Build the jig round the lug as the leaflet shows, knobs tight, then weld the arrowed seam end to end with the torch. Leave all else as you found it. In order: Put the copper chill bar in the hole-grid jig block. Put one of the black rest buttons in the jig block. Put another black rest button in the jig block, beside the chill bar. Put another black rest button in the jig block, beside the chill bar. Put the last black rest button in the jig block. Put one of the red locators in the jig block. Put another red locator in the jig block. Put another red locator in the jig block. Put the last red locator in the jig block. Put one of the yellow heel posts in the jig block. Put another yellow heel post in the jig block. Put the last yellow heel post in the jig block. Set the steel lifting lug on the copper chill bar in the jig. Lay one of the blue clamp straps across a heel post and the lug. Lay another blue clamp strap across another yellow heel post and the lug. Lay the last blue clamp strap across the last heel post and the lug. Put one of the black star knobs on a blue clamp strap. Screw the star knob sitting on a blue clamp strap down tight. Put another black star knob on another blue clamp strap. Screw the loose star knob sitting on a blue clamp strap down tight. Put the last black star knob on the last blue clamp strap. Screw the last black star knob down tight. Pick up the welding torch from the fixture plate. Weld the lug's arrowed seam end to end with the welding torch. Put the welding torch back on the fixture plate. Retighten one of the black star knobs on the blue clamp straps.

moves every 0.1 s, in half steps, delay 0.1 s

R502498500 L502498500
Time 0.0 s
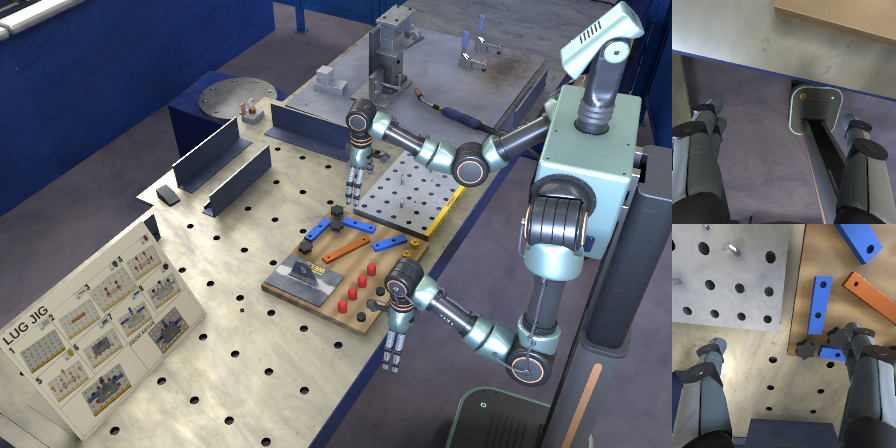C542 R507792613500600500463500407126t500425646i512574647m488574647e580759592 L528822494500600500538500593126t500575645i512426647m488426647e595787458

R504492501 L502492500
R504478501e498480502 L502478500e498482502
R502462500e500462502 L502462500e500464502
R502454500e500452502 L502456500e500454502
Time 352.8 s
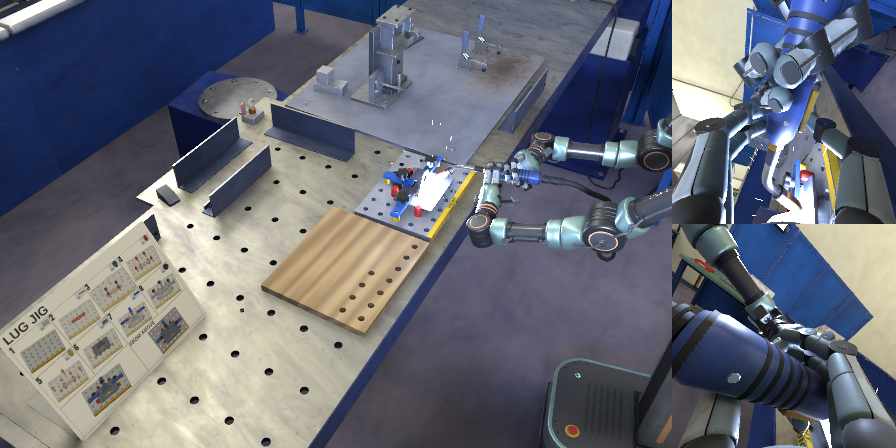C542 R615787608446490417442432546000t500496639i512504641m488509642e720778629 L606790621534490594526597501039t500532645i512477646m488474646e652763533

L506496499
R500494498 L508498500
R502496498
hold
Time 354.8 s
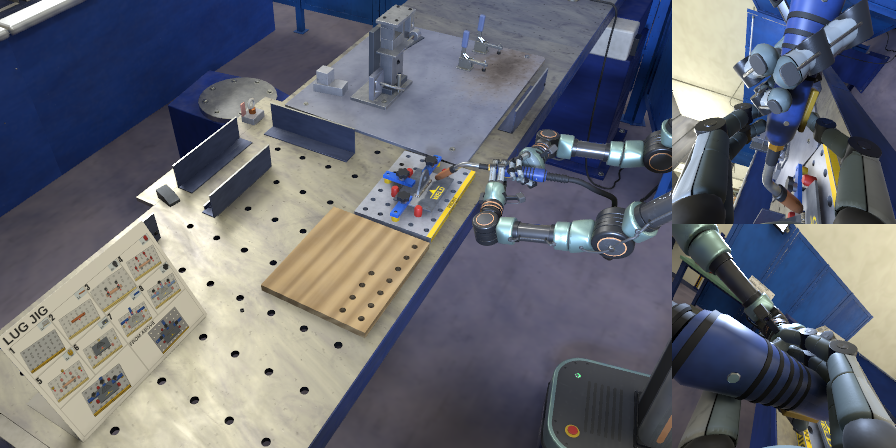C542 R618784607446490417442433546000t500496639i512504641m488509642e723779628 L609787621533490594526597501039t500532645i512477646m488474646e657767532

R499492496 L505494497t500492498i500505499m500505499
R501490496 L507492495500502498500t500499500i500501500m500501500
R503488495 L507490495501504496500t500502500i500498500m500498500
R504484493 L509488494501506494500t500502500i500497500m500497500
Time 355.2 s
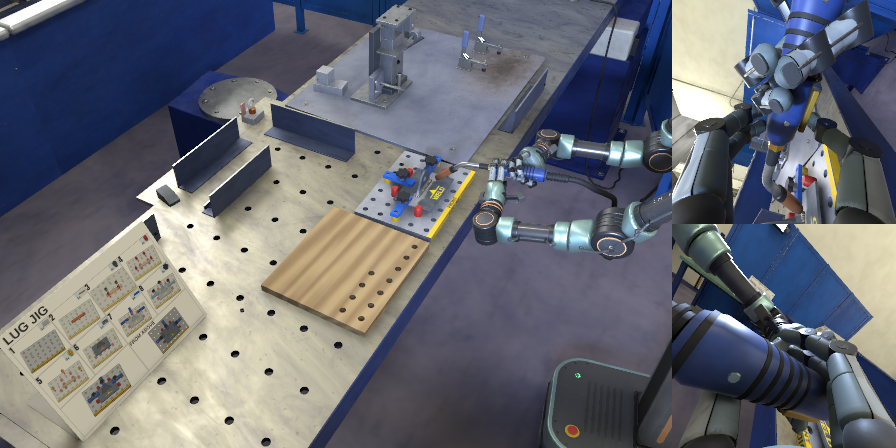C542 R618784607446490417442433546000t500496639i512504641m488509642e724779628 L609786621534490593527596501042t500534645i512477646m488473646e657767532

R504482493 L507484493502508492500t500503500i500496500m500496500
R506480491 L507482493504508493500t500506500i500487500m500491500
R508478491 L510480492506508491500t500507500i500484500m500491500
R508476491 L510480490506506491500i500489500
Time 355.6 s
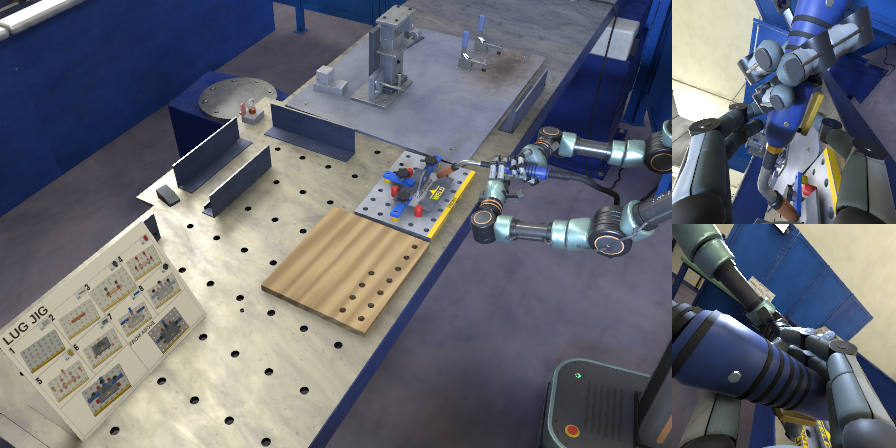C542 R619781606446490416442433545000t500496639i512504641m488509642e725779628 L611784620539486591533595501058t500541646i512466646m488466646e655766532

R508474491 L508480481500502498500
R508474491 L504480472497496505500t500498500
R508472491 L500480461496494509500t500496500
R510470490 L499478455498492510500
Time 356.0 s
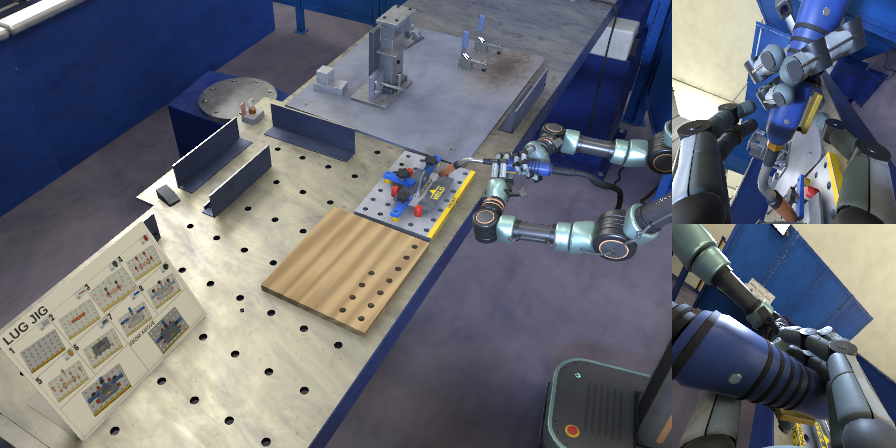C542 R620777606446490416442433545000t500496639i512504641m488509642e727779627 L611780615538487592531595500063t500542646i512462646m488462646e659769529

R510470490 L499476453498492508500
R510470492 L499476455499492506500
R508472491 L498478459
R505476493 L498484467
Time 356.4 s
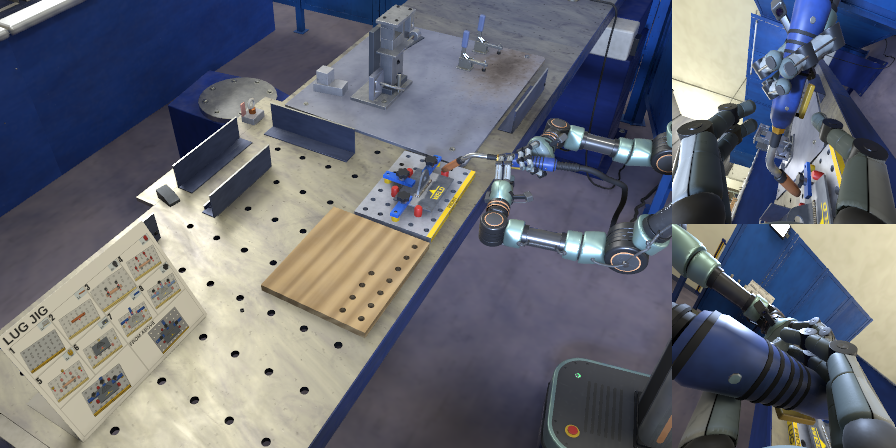C542 R622772604446490416442433545000t500496639i512504641m488509642e729780627 L610776607534490594527596500061t500539646i512462646m488462646e664773522

R503484495 L500490480
R501490496
hold
hold
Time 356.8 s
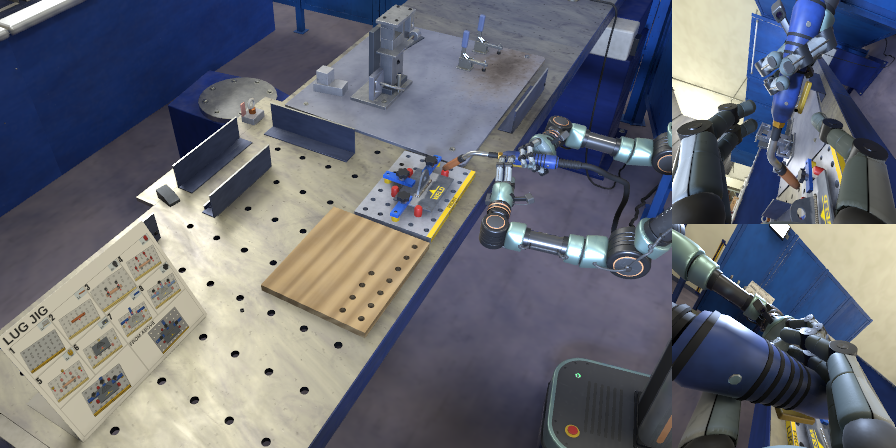C542 R622771604446490416441433545000t500496639i512504641m488509642e729780627 L609775605534490594527596500061t500539646i512462646m488462646e664773521

hold
hold
hold
hold
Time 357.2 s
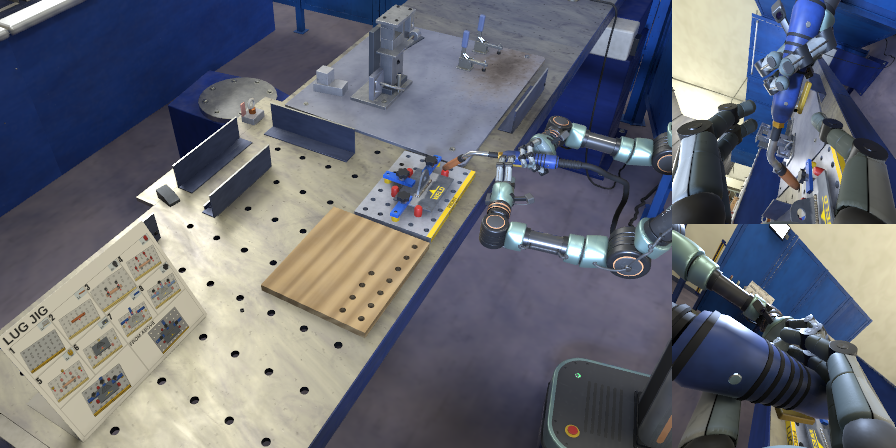C542 R622771604446490416442433545000t500496639i512504641m488509642e729780627 L609775605534490594527596501061t500539646i512462646m488462646e664773521

L503498496500500502500
hold
hold
hold
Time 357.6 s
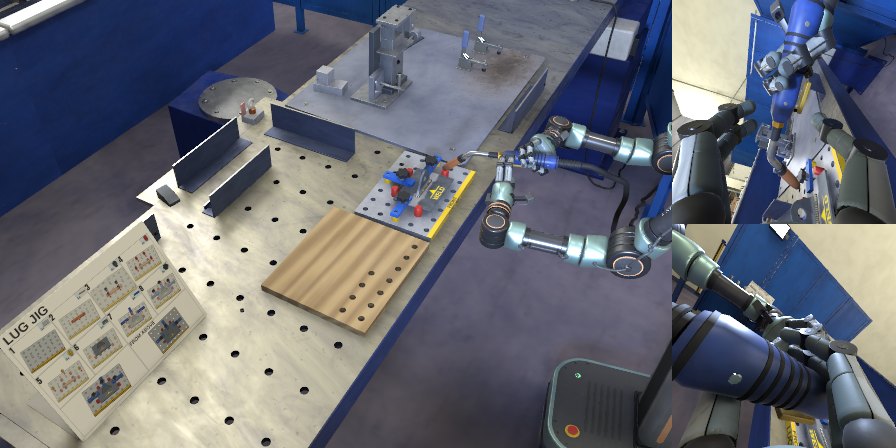C542 R622771604446490416442433545000t500496639i512504641m488509642e729780627 L609775605534491594526597500061t500539646i512462646m488462646e664773521

hold
hold
L501498494
hold
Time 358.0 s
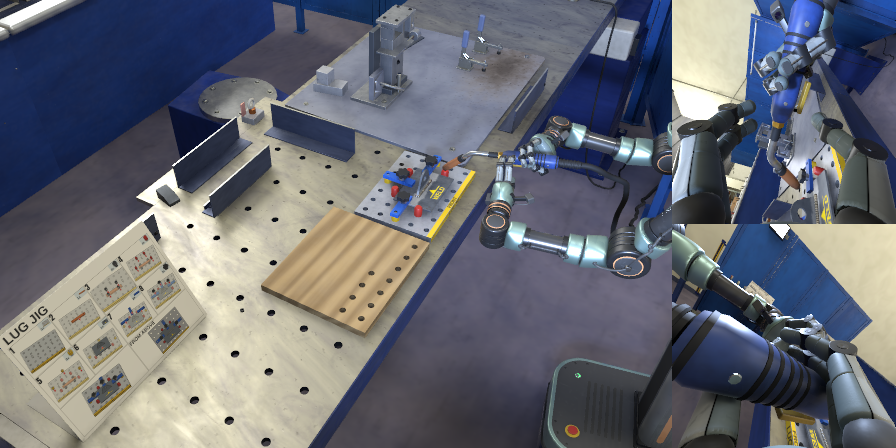C542 R622771604446490416442433545000t500496639i512504641m488509642e729780627 L609775605534491594526597500061t500539646i512462646m488462646e664773521

hold
hold
R518492514506506491500 L507490475
R534488533513508488500 L512484451
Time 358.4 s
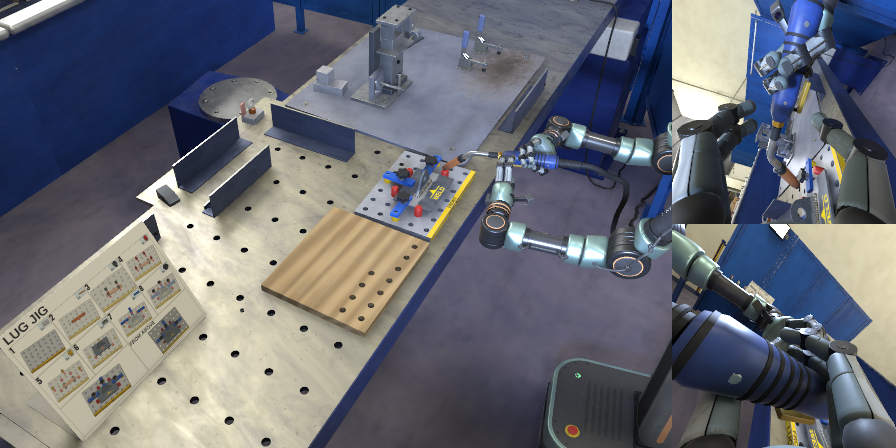C542 R623770606446491416441432544000t500496639i512504641m488509642e730779628 L609774603534490594526597500061t500539646i512462646m488462646e664774520

R551488551519512487500 L512478431497494504500
R557486562523514488500 L510472420495488505500
R553486572525512489500 L504472421492484509500
R537486579523512488500 L495476432492482509500
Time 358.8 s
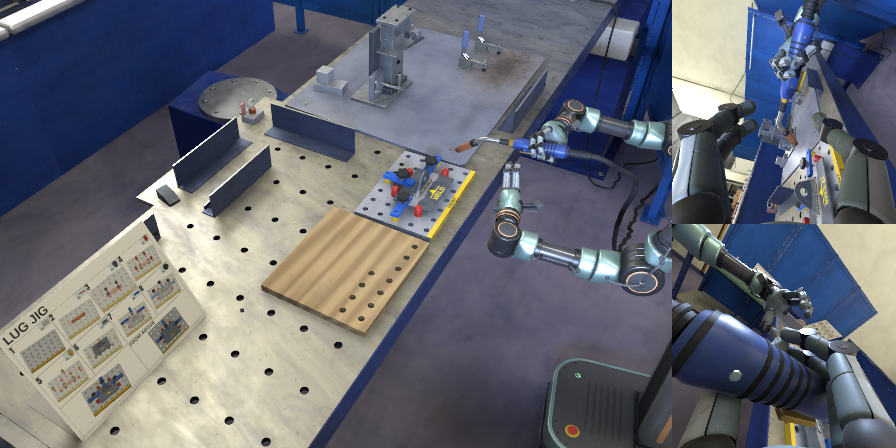C542 R634769618442507419441428536000t500496639i512504641m488508642e745774647 L611770588527496596522597498061t500539646i512461646m488462646e670777506

R514488584521512488500 L485482444494480509500
R496490589521510488500 L481484451494480509500
R488492589521510488500 L483484454494478509500
R488492589519510487500 L485484452496478511500
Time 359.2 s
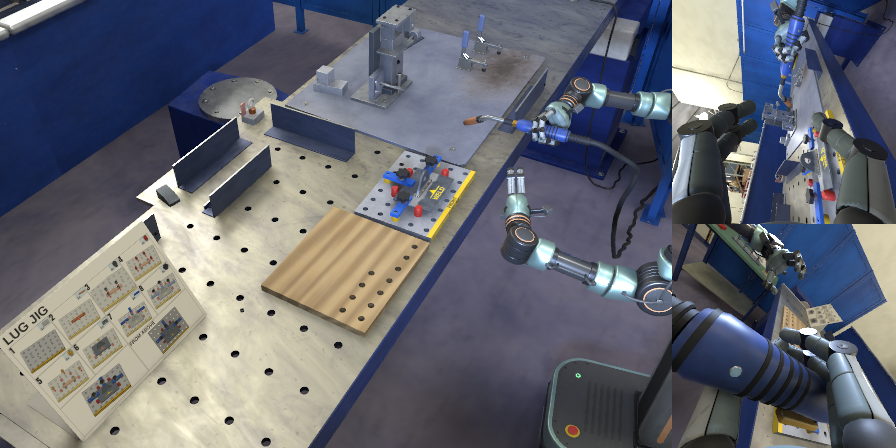C542 R635769637438521424440425528000t500496639i512504641m488508642e749762666 L606766578513502599516599495061t500539646i512461646m488462646e673777492

R491490588520510490500 L487484451496478511500
R491488588520510490500 L487484451498478510500
R491490588520510490500 L487484453500478510500
R489490587520508490500 L487484453500478510500
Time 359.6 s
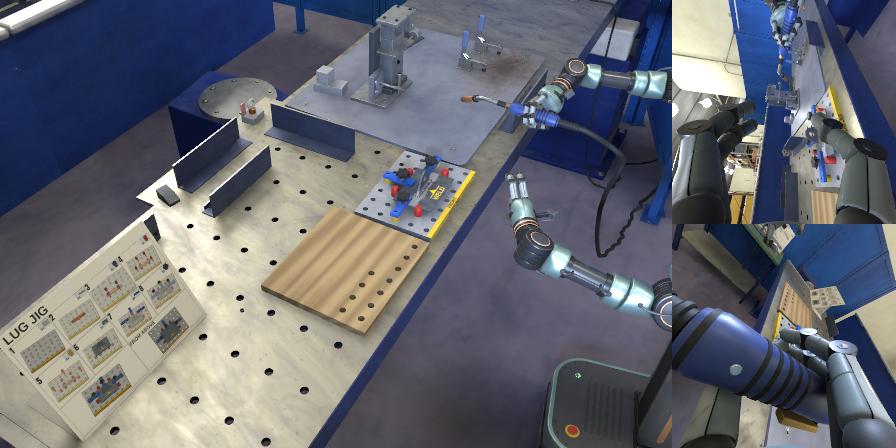C542 R632769656435533431439423520000t500496639i512504641m488508642e747752676 L602764569497505600509599495061t500539646i512461646m488462646e676774478

R488490591521508488500 L485484452500476510500
R488488591521510488500 L485484452500476510500
R491488588520510490500 L487486454502478511500
R492488590520510490500 L487486453504478511500
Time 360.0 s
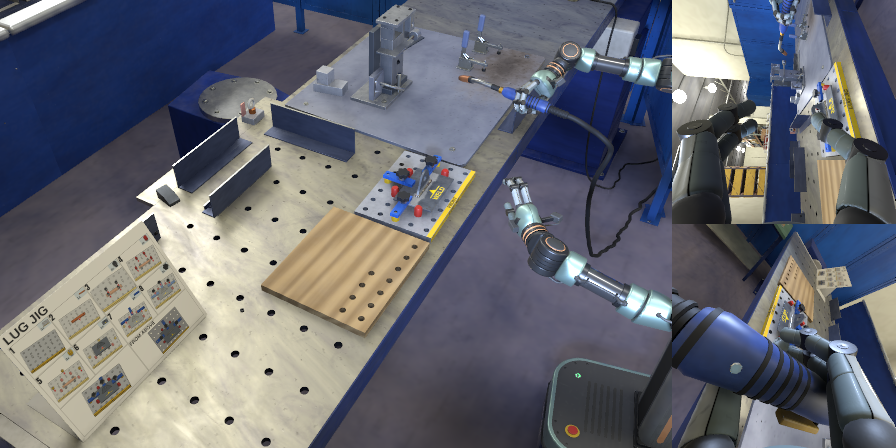C542 R629769675434544440437423512000t500496639i512504641m488508642e743747682 L598761560480505598503600496061t500539646i512461646m488462646e679767464

R492488592523508488500 L485486452506478511500
R490488590523508488500 L487486454506478511500
R491488574518508489500 L489488463504482509500
R496490558514506491500 L492492470503488507500
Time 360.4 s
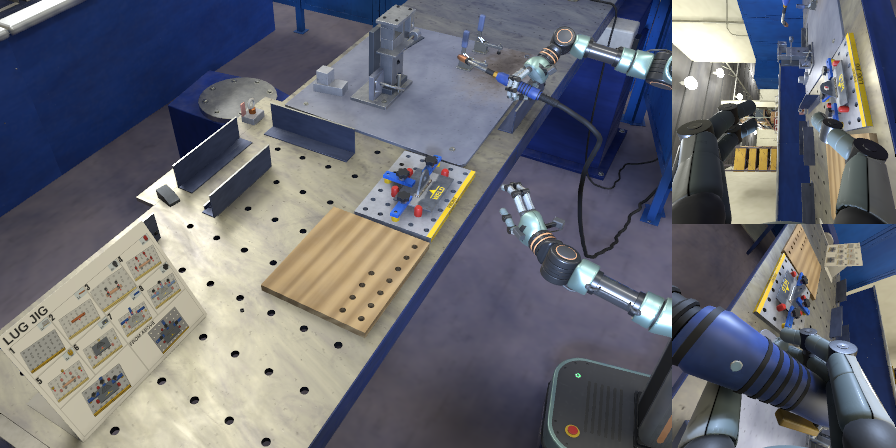C542 R627769693433554449435424504000t500496639i512504641m488507642e735745684 L595758552466500594496600498061t500539646i512461646m488462646e682760453

R502488533 L498494481504494503500
R504488511504504493500m500491497
Rm500492497
R507490497
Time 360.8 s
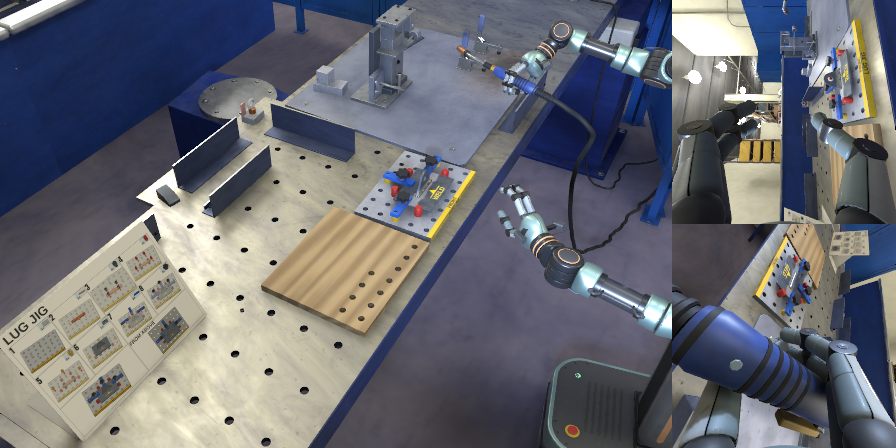C542 R626769698433557452435424502000t500496639i512504641m488507642e734744684 L594758550463498593495600500061t500539646i512461646m488462646e682759452

L503498495
hold
hold
hold
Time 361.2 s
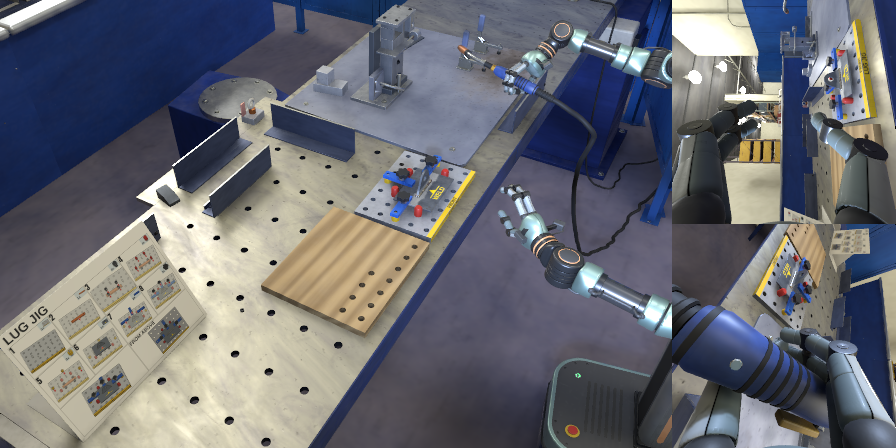C542 R627769698433557452435424502000t500496639i512504641m488507642e734744684 L594758550463498593495600500061t500539646i512461646m488462646e682759452

hold
B502500500
B510497499
B523494499
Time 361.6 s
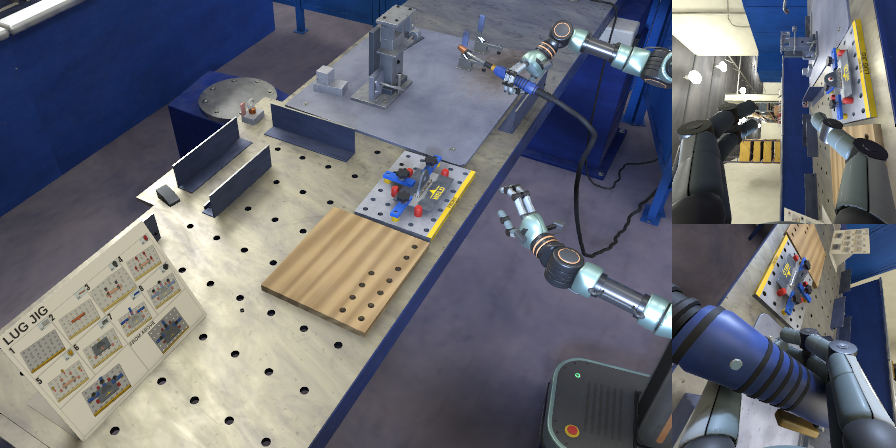C542 R626768698433557453435424502000t500496639i512504641m488507642e733744685 L594757551463498593495600500061t500539646i512461646m488462646e681759453

B538490498
B549487498
B554485498
B553486498
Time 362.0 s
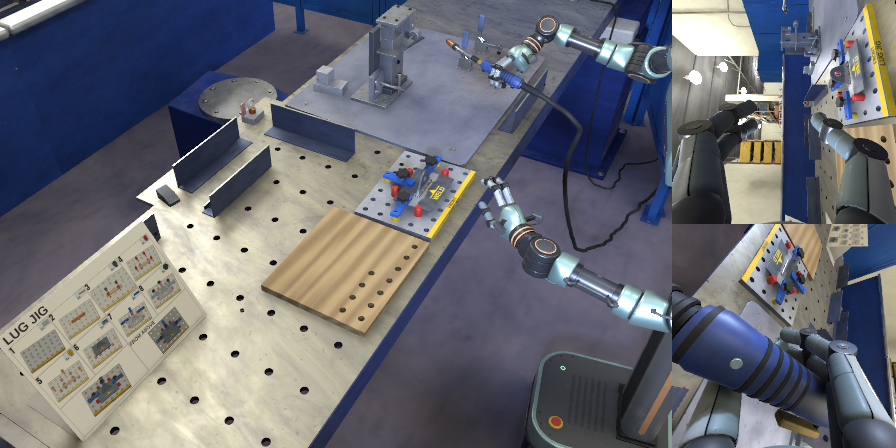C542 R610768710432557453435424502000t500496639i512504641m488507641e717744696 L577758563464498593495600500061t500539646i512461646m488462646e664759464

B548488498
B537490498
B524494499
hold
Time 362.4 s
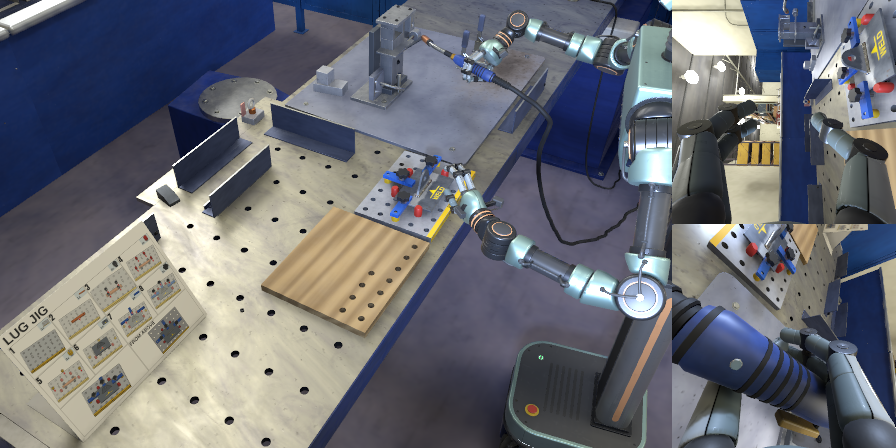C542 R596769721433557453434425503000t500496639i512504641m488507641e705744706 L562758574464499593495600499061t500539646i512461646m488462646e650758473

Rm500493498
hold
L502498492
Rt500510495
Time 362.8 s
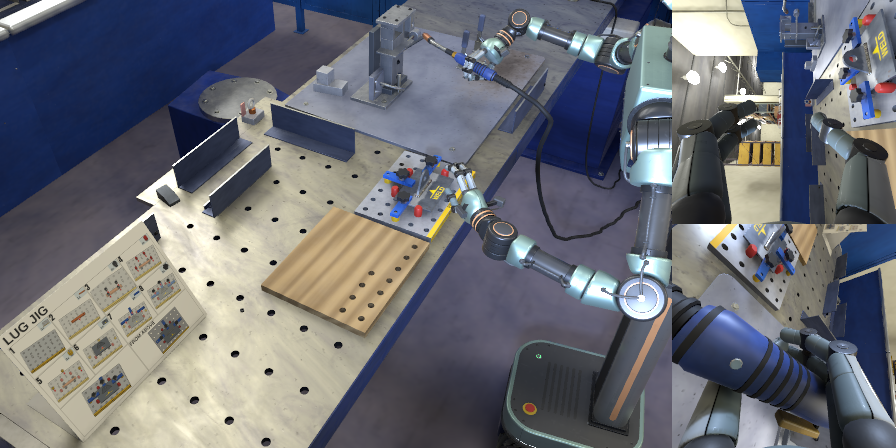C542 R598768720432557453435424502000t500496639i512504641m488507642e705744706 L564757572464498593494600500061t500539646i512461646m488462646e650758473

Rm500492497
hold
hold
hold
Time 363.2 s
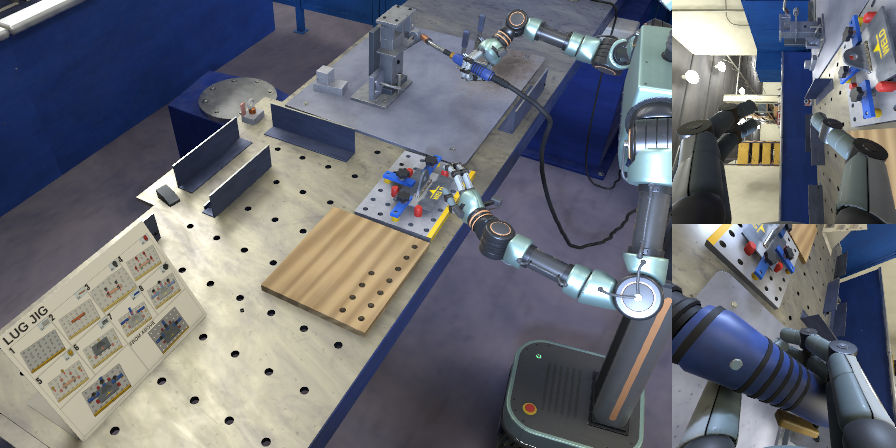C542 R596769721432557453435424503000t500496639i512504641m488507642e704744706 L562758574464499593495600500061t500539646i512461646m488462646e650759474

hold
R505490495498500500500
hold
hold
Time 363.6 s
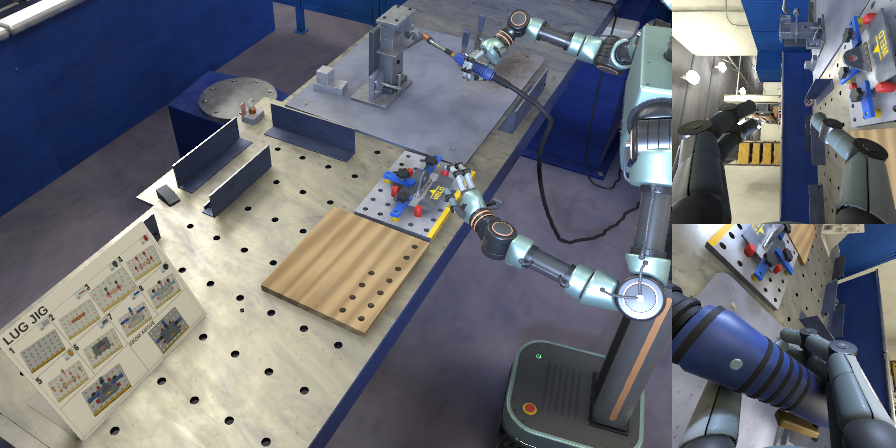C542 R597768720431555452437423503000t500496639i512504641m488507642e704744706 L563758573464498593495600500061t500539646i512461646m488462646e650759474

hold
hold
Rm500493498
hold
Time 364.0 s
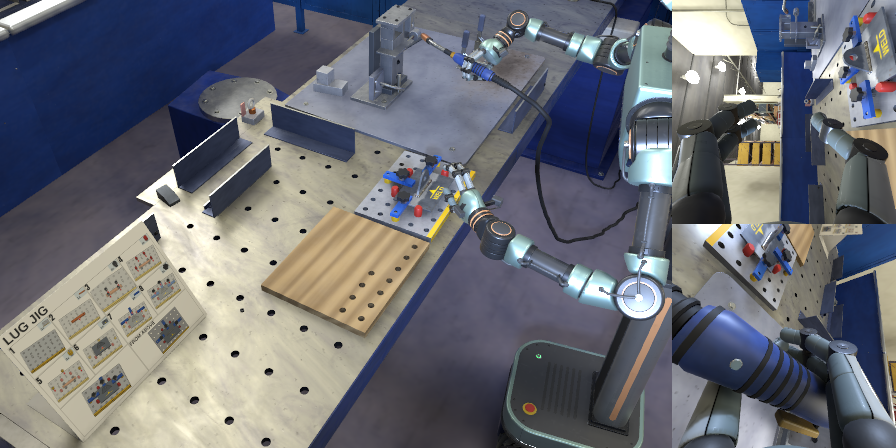C542 R597768721431555452437423503000t500496639i512504641m488507642e704744706 L563758573464498593495600500061t500539646i512461646m488462646e650759474

hold
hold
hold
hold
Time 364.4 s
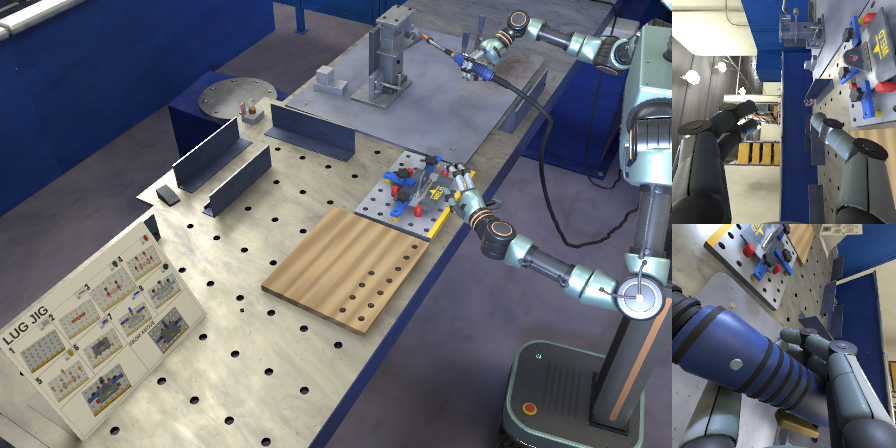C542 R597768721431555452437423503000t500496639i512504641m488507642e704744706 L563758573464498593495600500061t500539646i512461646m488462646e650759474

hold
hold
hold
hold
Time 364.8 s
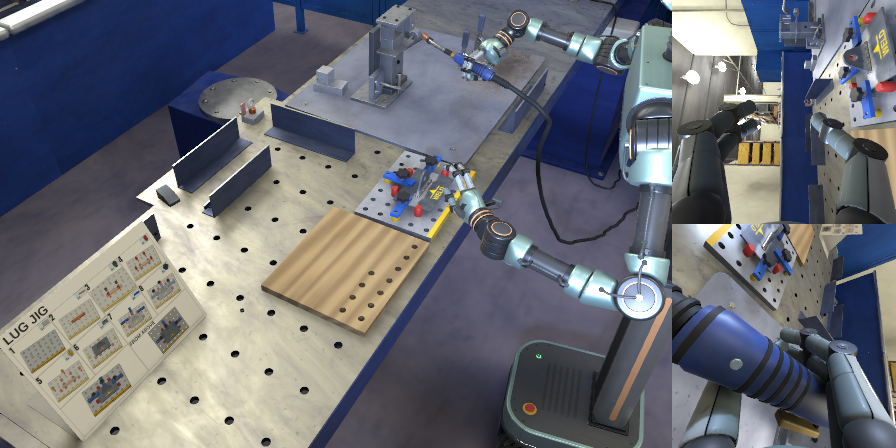C542 R597768721431555452437423503000t500496639i512504641m488507642e704744706 L563758573464498593495600500061t500539646i512461646m488462646e650759474

hold
hold
hold
hold
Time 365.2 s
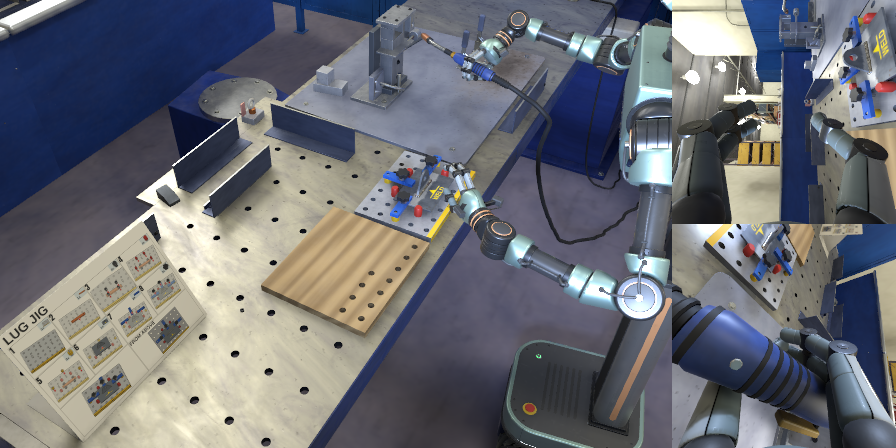C542 R597768721431555452437423503000t500496639i512504641m488507642e704744706 L563758573464498593495600500061t500539646i512461646m488462646e650759474

hold
hold
hold
hold
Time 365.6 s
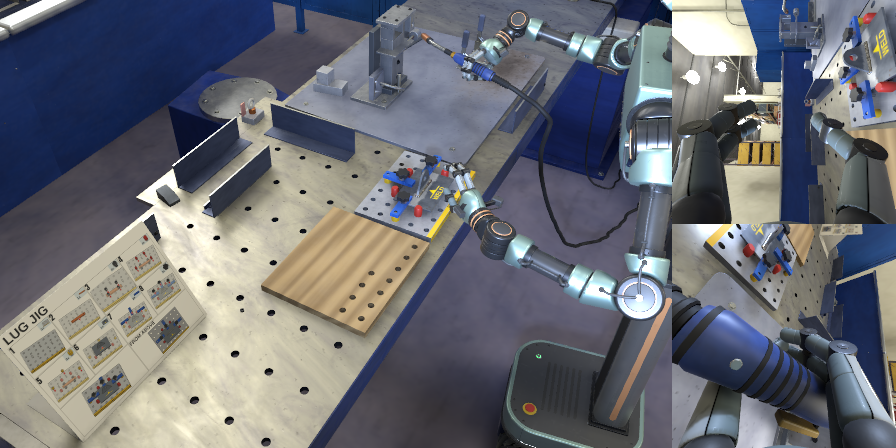C542 R597768721431555452437423503000t500496639i512504641m488507642e704744706 L563758573464498593495600500061t500539646i512461646m488462646e650759474

hold
hold
L502498492
hold
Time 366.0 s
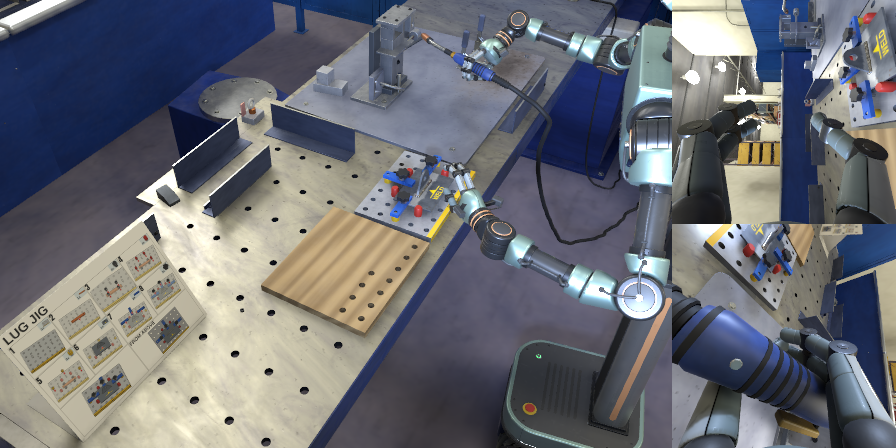C542 R597768721431555452437423503000t500496639i512504641m488507642e704744706 L563758573464498593495600500061t500539646i512461646m488462646e650759474

hold
hold
hold
hold
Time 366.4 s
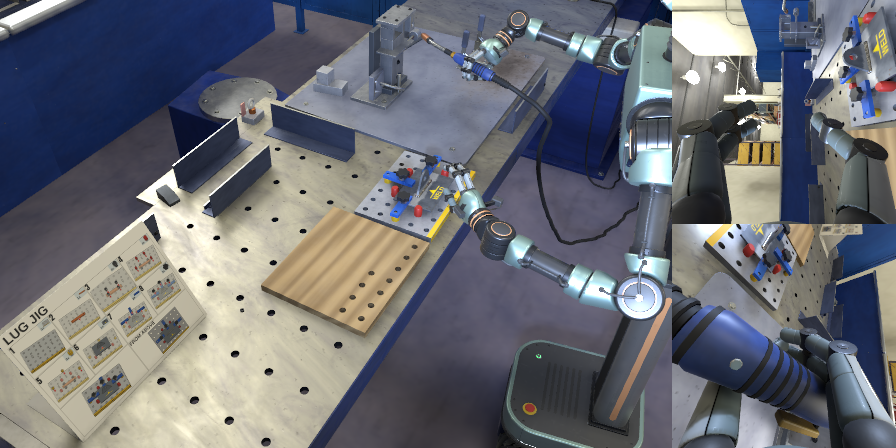C542 R597768721431555452437423503000t500496639i512504641m488507642e704744706 L562758573464498593495600500061t500539646i512461646m488462646e650759473

hold
hold
hold
R504510499495502493500
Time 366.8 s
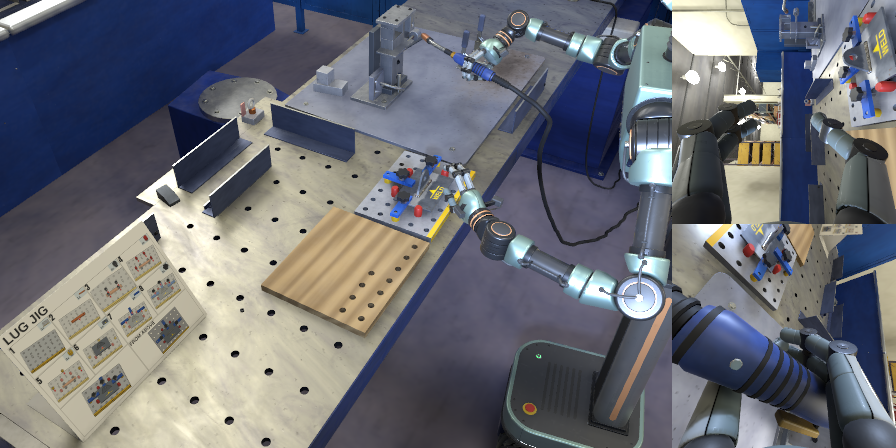C542 R597768721431555452437423503000t500496639i512504641m488507642e704744706 L562758573464498593495600500061t500539646i512461646m488462646e650759473

R504530503490502490500
R501542504488502487500
R501544506488500487500
R501546506488500487500
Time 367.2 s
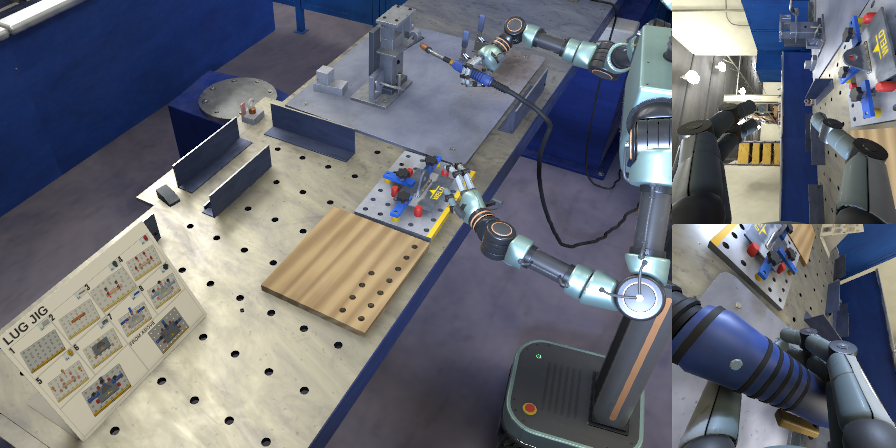C542 R597777722433553448434425508000t500496639i512504641m488507642e699748703 L562758573464498593495600500061t500539646i512461646m488462646e650759473

R501546504486502487500
R501546504486502487500
R503544505488500487500
R503544507490500488500
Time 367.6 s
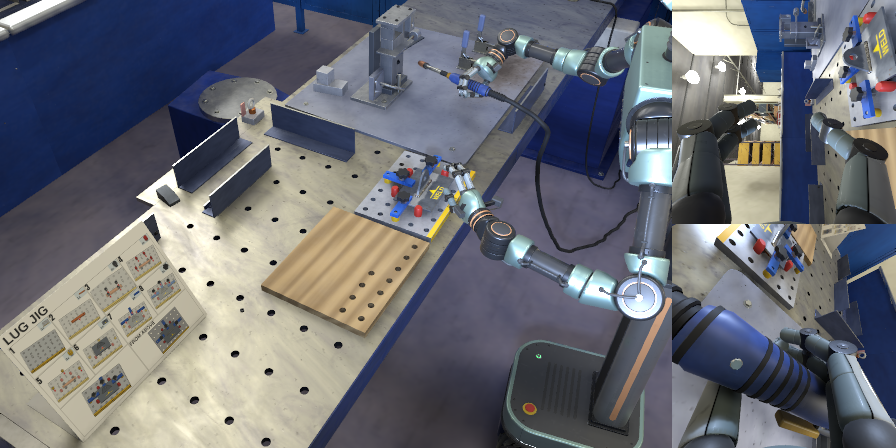C542 R597789724436551443431429515000t500496639i512504641m488507642e690750700 L562758573464498593495600500061t500539646i512461646m488462646e650758473

R501546506491500486500
R501544506496500481500
R501540506502500478500
R503534507513500474500
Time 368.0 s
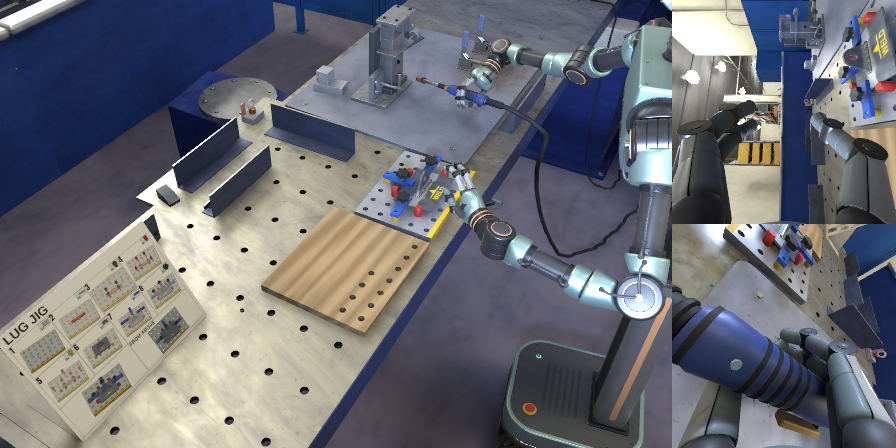C542 R597800727440554440426435516000t500496639i512504641m488507642e678747699 L562758573464499593495600500061t500539646i512461646m488462646e650758473

R503528507520498471500
R505522507524498472500
R505518505524498472500
R505516503524496472500
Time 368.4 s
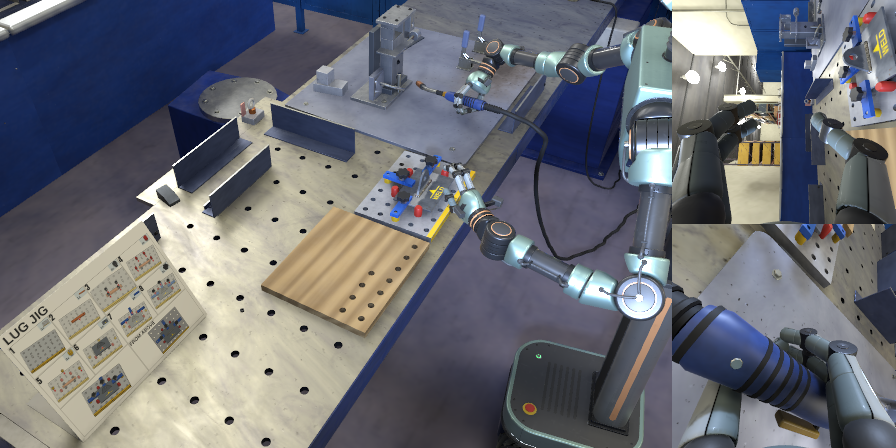C542 R597807729451571448416446505000t500496639i512504641m488507642e675747698 L562758573464498593495600500061t500539646i512461646m488462646e650758473

R501510504524496472500
R501506504526496473500
R504506503525496475500
R506506501525496475500 L503498495
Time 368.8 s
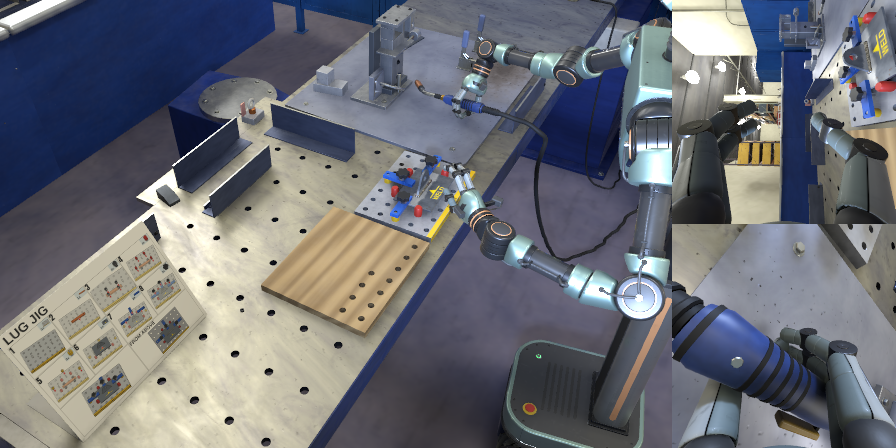C542 R597812730465585460409459494000t500497639i512504641m488507642e672748696 L562758573464498593495600500061t500539646i512461646m488462646e650758473

R506504501526496473500
R504504501526496473500
R502504500524494474500
R502504500524494474500m500494498
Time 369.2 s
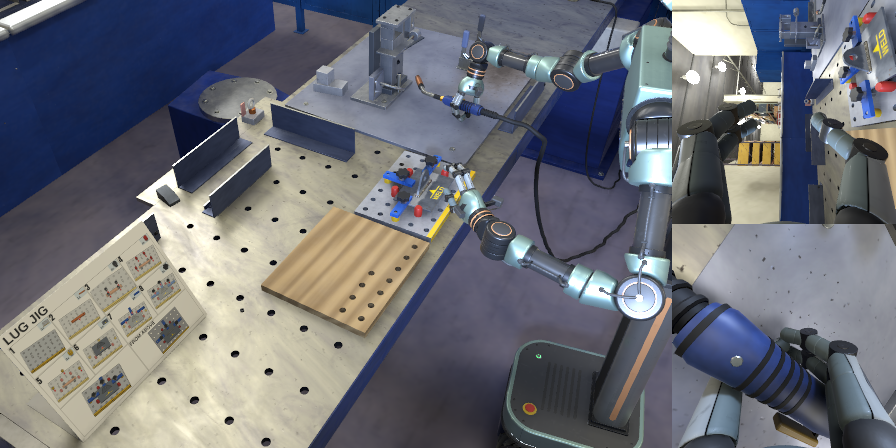C542 R598815732480595475404475484000t500498639i512505641m488506642e668749693 L563758573464498593495600500061t500539646i512461646m488462646e650759473

R502502500524494474500t500512495i500493498m500491498
R502502500519496477500t500512494i500492498
R502498498514498482500t500513494m500491497
R502494498t500514493i500490497m500490496
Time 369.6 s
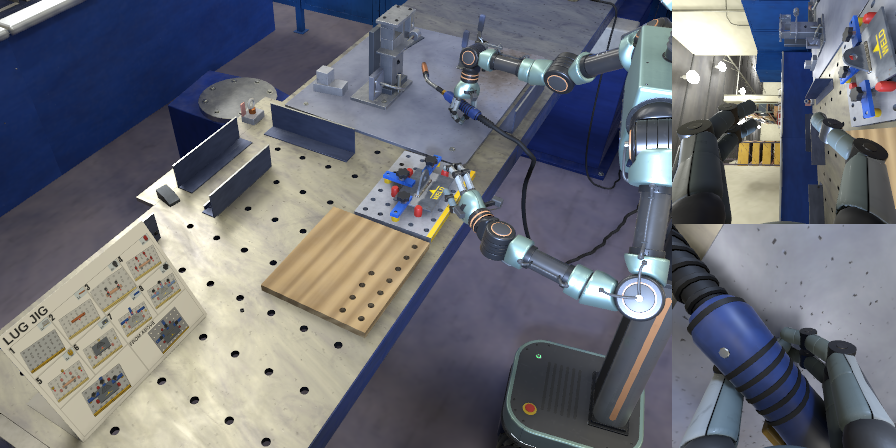C542 R598817733493599487403490479000t500498640i512504642m488504643e663749689 L562758573464498593495600500061t500539646i512461646m488462646e650759473

R505494497503500495500i500490496m500490496
Rt500515492m500489496
Rt500515491i500490495
Rt500516491
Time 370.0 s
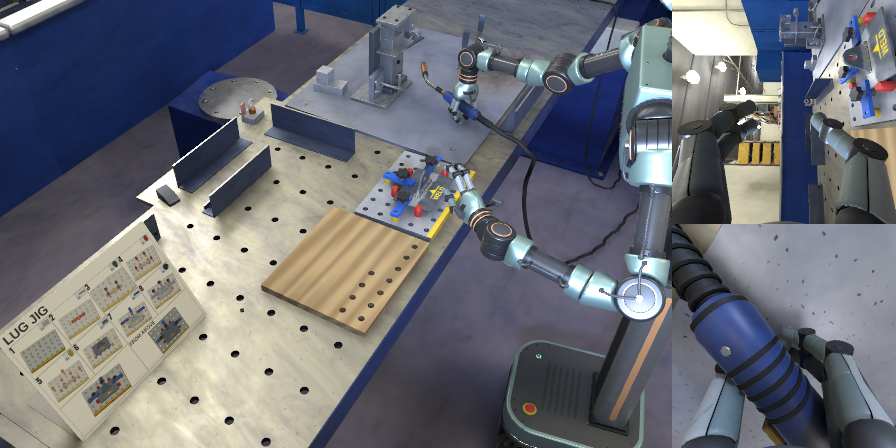C542 R598817733494599488403492478000t500499641i512503643m488504643e662749689 L563758573464498593495600500061t500539646i512461646m488462646e650759473

Ri500489495m500488495
hold
Rt500516490
hold
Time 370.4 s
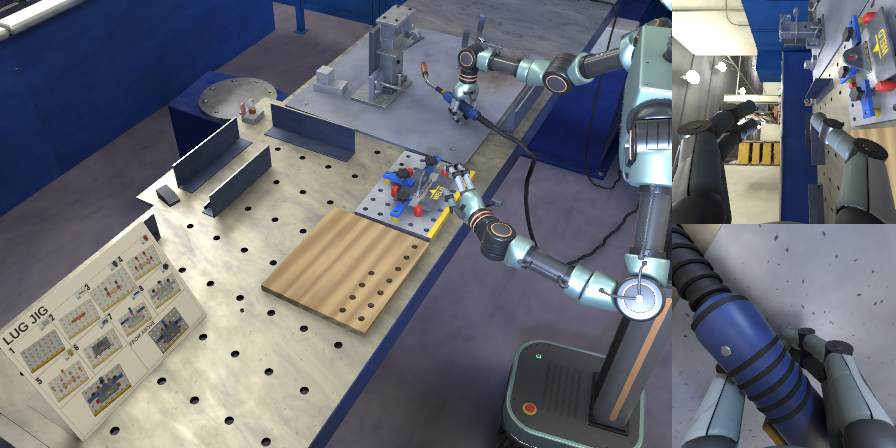C542 R598817733494599489403492478000t500499641i512503643m488504643e662749689 L562758573464498593495600500061t500539646i512461646m488462646e650759473

hold
hold
hold
hold
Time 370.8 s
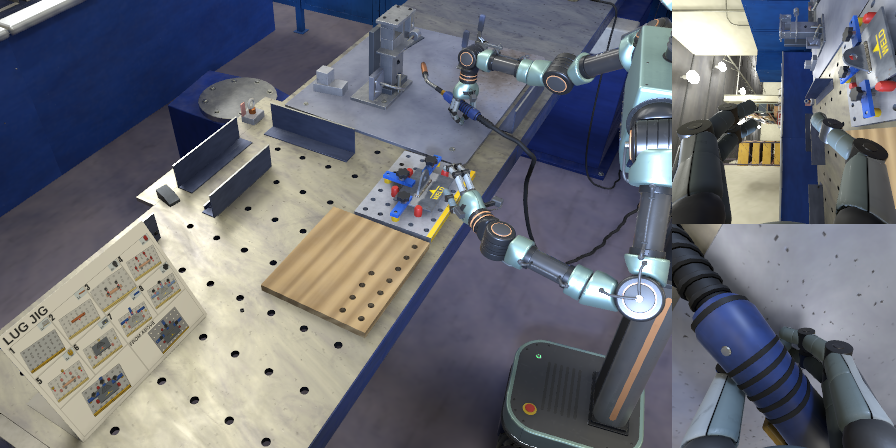C542 R598817733494599489403492478000t500499641i512503643m488504643e662749689 L562758573464498593495600500061t500539646i512461646m488462646e650759474

hold
hold
hold
hold
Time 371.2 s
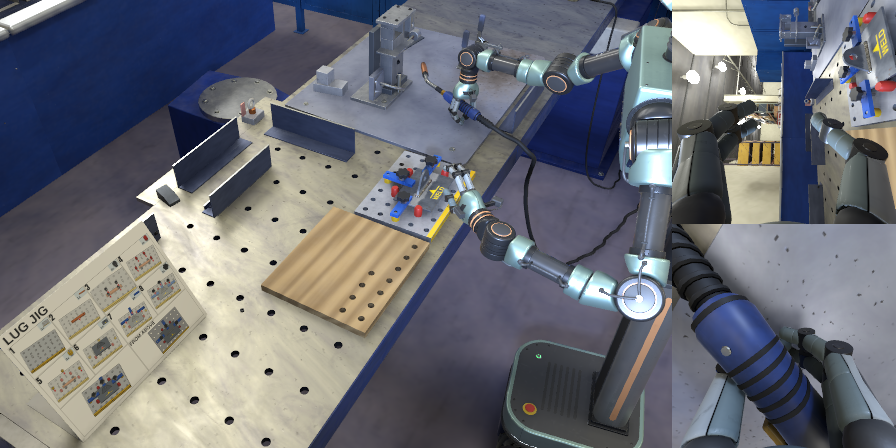C542 R598817733494599488403492478000t500499641i512503643m488504643e662749689 L562758573464498593495600500061t500539646i512461646m488462646e650759474

R505494497502496498500t500515491i500490495m500489496
R505500495509490498500t500507496i500495498m500495498
R507498493511484498500t500499500i500501500m500501500
R507496493510480500500t500498500i500502500m500502500
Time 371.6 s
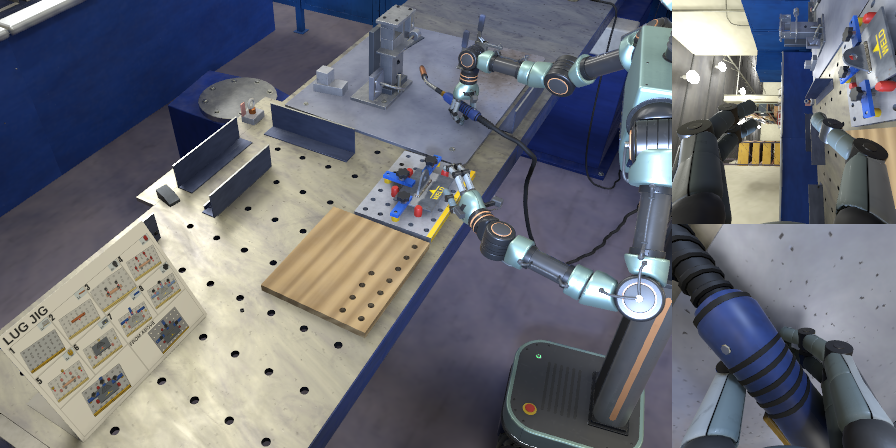C542 R598818733495600493405493470000t500498641i512504644m488504643e664751688 L562758573464498593495600500061t500539646i512461646m488462646e650759473

R507494493510478500500t500497500i500503500m500503500
R507492493510478500500t500497500i500504500m500504500
R507492495510478500500t500486502i500511502m500512502
R507490495510478500500t500474503i500521502m500523502
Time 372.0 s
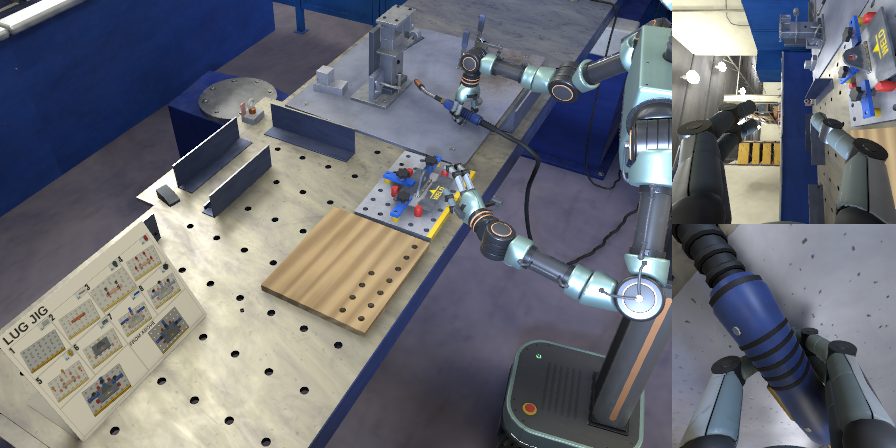C542 R600817732495600500411495455000t500493642i512509644m488511644e668755686 L562758573464498593495600500061t500539646i512461646m488462646e650759473

R505490495508482500500t500466503i500526503m500531502
R505494497506488499500t500463499i500523501m500534499
R504496499504494501500t500471499i500515501m500527498
Rt500494500m500506500
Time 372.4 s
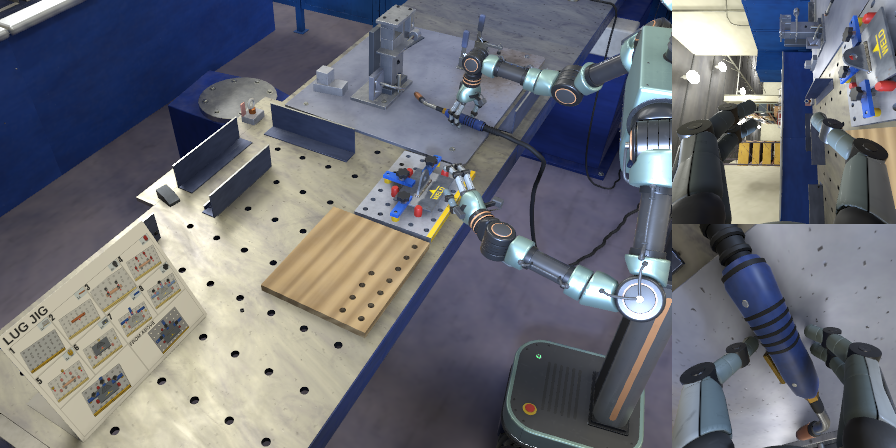C542 R600816731495600504416498446071t500453644i512534646m488547645e669757685 L563758572464498593495600500061t500539646i512461646m488462646e650759474

Rt500507501m500493501
Rt500511502m500488502
Rt500507501
hold
